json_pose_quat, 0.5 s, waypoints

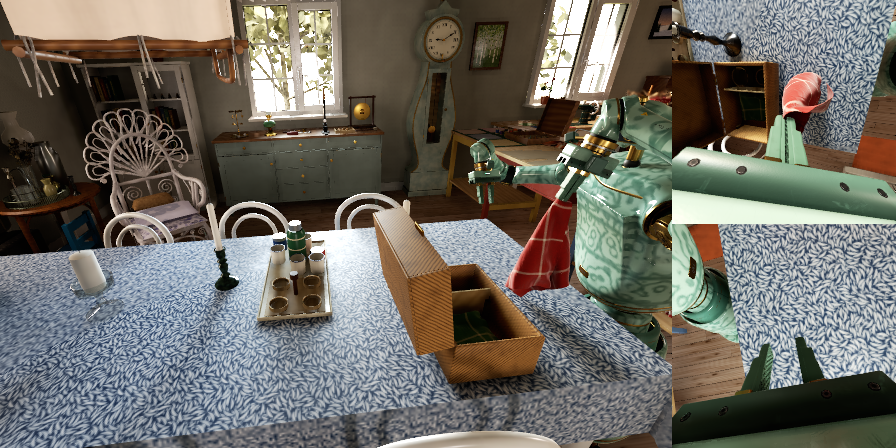R 469 -211 178, -12 44 -89, 96 27 0, 31. L 415 219 369, 32 2 -95, -95 -4 -32, 1. Base. Camera 857 1073 683, 16 -88 -44, -99 -17 -3
{"right": {"position": [0.469, -0.211, 0.178], "rotation": [0.186, -0.587, -0.775, -0.144], "gripper": 0.031}, "left": {"position": [0.415, 0.219, 0.369], "rotation": [0.119, -0.713, 0.682, -0.111], "gripper": 0.001}, "base": [0.000, 0.000, 0.000]}

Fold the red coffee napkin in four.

{"left": {"position": [0.433, 0.172, 0.411], "rotation": [0.148, -0.742, 0.642, -0.127], "gripper": 0.000}}
